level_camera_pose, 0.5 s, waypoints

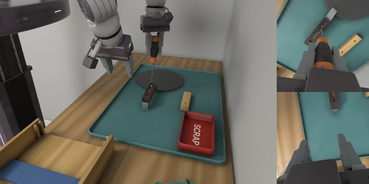R -53 250 576, 14 88 46, 95 1 -30, 55. L 58 249 756, 0 100 0, 98 0 20, 30. Base. Camera 456, 0 49 87, 100 0 0
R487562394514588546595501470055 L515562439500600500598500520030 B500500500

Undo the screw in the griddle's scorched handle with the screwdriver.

R487563394 L515560439501600500598499521021
